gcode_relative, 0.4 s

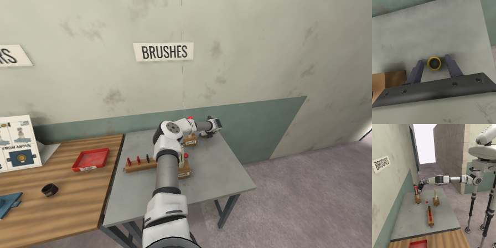R 909 -313 19, 58 3 -81, 4 -100 0, 54. Base. Camera 255 -20 630, 79 -19 -59, -23 -97 0

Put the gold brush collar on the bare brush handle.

G91 G1 X0.7 Y0.0 Z-1.7 A0.0 B0.0 C0.0 S29.4
